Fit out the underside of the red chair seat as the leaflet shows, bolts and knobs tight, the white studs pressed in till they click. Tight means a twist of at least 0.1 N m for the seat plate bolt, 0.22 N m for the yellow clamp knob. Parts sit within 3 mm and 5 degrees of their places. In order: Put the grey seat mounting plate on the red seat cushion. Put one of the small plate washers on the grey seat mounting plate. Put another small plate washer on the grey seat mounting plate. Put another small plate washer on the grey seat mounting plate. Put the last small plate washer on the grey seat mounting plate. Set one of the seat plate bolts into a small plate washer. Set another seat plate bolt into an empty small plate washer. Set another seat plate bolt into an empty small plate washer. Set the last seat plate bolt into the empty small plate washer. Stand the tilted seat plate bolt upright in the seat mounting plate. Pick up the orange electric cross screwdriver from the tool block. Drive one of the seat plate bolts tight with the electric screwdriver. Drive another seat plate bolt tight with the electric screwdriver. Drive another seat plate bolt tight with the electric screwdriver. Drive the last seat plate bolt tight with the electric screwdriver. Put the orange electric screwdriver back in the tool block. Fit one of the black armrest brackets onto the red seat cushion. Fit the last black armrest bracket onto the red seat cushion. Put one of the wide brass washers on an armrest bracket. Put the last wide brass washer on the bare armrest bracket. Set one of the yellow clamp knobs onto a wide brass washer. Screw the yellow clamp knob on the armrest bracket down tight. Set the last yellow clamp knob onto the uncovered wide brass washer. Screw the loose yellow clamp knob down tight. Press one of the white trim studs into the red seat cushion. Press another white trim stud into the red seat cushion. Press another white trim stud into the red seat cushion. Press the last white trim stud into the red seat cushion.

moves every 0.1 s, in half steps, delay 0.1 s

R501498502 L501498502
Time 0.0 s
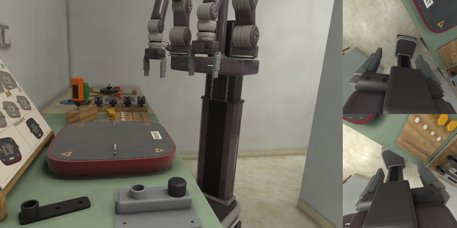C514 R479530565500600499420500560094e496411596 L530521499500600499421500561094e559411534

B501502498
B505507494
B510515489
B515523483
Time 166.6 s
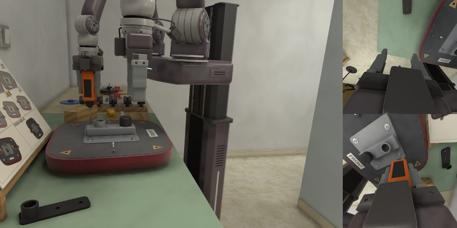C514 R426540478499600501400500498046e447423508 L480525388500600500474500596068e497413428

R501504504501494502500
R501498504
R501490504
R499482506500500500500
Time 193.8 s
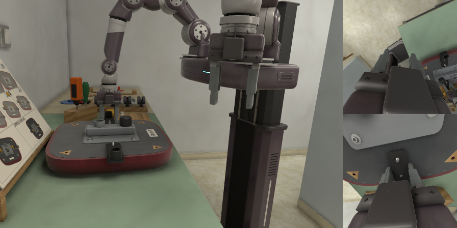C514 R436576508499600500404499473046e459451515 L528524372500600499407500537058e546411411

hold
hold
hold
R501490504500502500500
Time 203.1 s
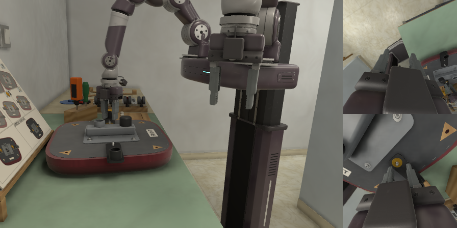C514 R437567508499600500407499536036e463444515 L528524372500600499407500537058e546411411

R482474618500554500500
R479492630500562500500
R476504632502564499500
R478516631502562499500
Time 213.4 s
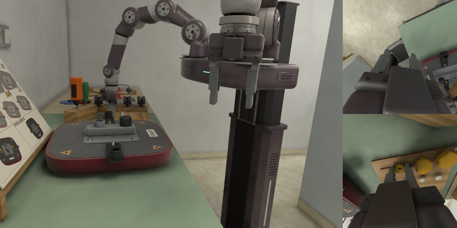C514 R426583566499600500479500598030e456464557 L528524372500600499407501537058e546411410

R521442423500484500500
R524436408500482500500
R527434398500480500500
R527440391499480498500
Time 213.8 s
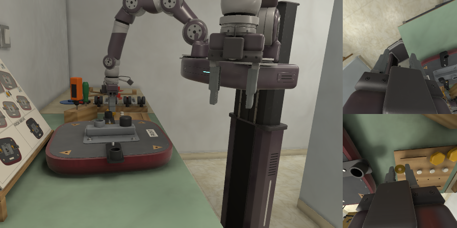C514 R430571549499600501468499595030e458451546 L528524372500600499407501537058e546411411

R530450385499478498500
R529464381497476500500
R530476378497476500500
R531480377499476498500
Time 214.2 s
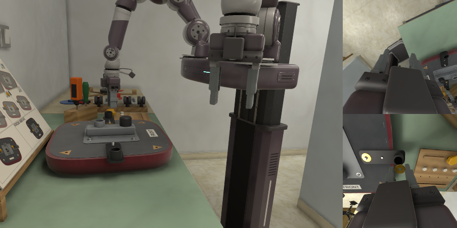C514 R435561524498600501453499588030e463440529 L528524372500600499407501537058e546411411

R531480377499476498500
R531480377497476500500
R532482379497476500500
R531484377497474500500
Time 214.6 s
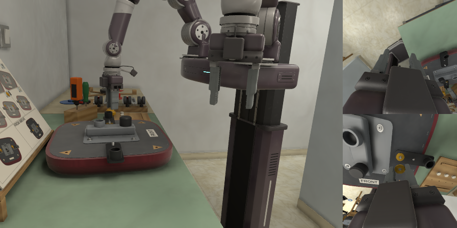C514 R443557494498600501437498577030e471436507 L528524372500600499407501537058e546411411

R531486377499474498500
R530494378499476498500
R528504377497478500500
R530522378496478498500
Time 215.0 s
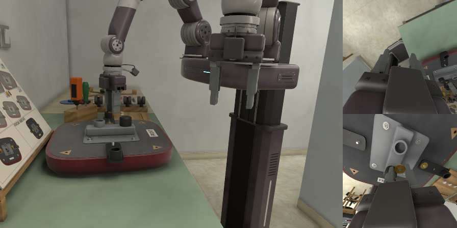C514 R449556468499600501424498565030e477438492 L529524372500600499407501537058e546411411

R528538382496476498500
R526542394497478500500
R523538409497482500500
R517532437497488500500
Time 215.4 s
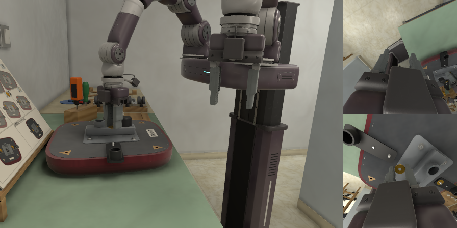C514 R454564445500600500415499552030e481450478 L528524372500600499407500537058e546411411

R511526461498492501500
R505518484
R500512497497498500500
hold
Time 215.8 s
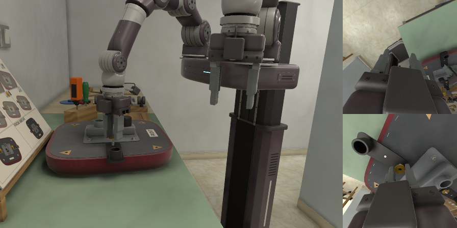C514 R456569440499600500413499549030e482455474 L529524372500600499407500537058e546411411

hold
R501500502
hold
hold
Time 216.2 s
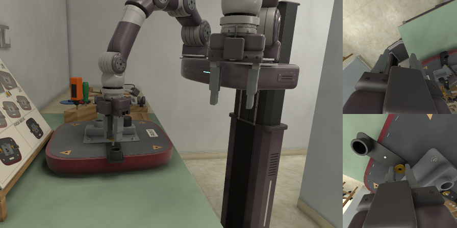C514 R456570440500600499413500549030e481456474 L529524372500600499407500537058e546411411

R501502502
R500506503
R500506503
R500506503
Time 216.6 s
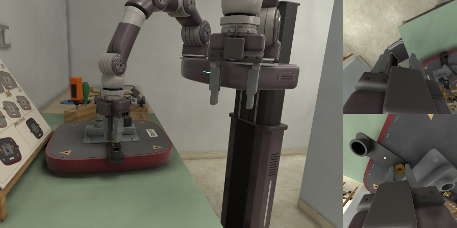C514 R456571440500600499413500549030e481457474 L529524372500600499407500537058e546411411

R502508503
R502508503
R501508502
R501498502
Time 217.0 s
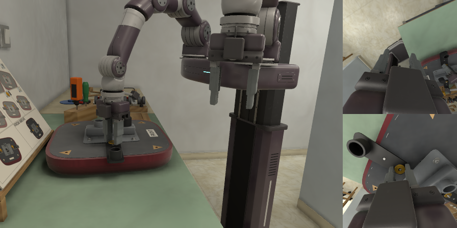C514 R456572440500600499413500549030e481458474 L529524372500600499407500537058e546411411

hold
R501494502
hold
hold
hold
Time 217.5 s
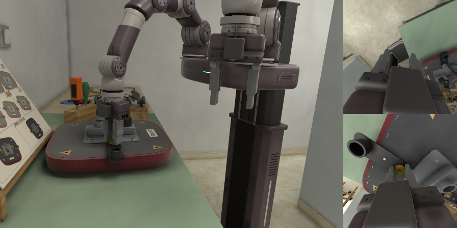C514 R456572440500600499413500549029e481458474 L529524372500600499407500537058e546411411

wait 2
R500500503
R500502503
hold
R502500503
R502500503
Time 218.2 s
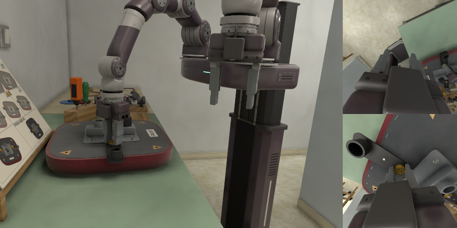C514 R455572440500600499413500549029e481458474 L529524372500600499407500537058e546411411

hold
hold
R501502502
R501506502
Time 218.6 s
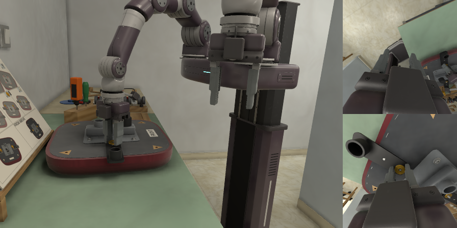C514 R456573440500600499413500549029e481459474 L529524372500600499407500537058e546411411

R501508502
R501506502
R501502502
R501500502
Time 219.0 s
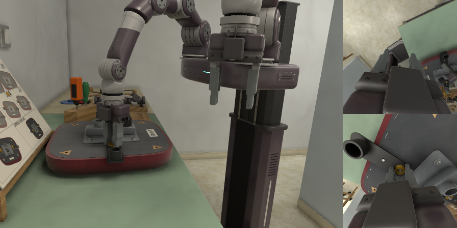C514 R456574440500600499413500549029e480460474 L529524372500600499407500537058e546411411

hold
hold
R501500502500500500507
hold
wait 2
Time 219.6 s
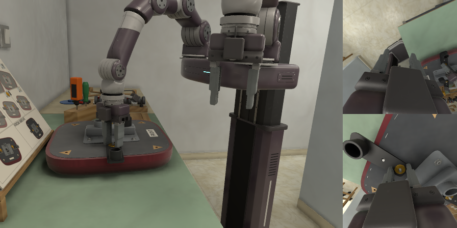C514 R456574440500600499413500549036e480460474 L529524372500600499407500537058e546411411

R501490507
R498474517
R493458536
R486448567500498500500
R480442589500496500500
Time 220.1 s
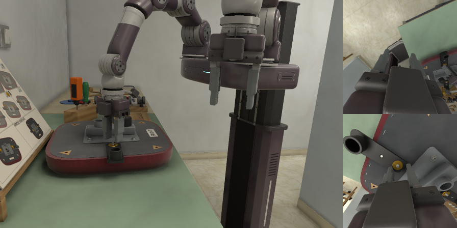C514 R455570443499600499413500549036e480455476 L529524372500600499407500537058e546411411

R477438604500496500500
R477446611502496499500
R474464616503494500500
R473482622503494500500
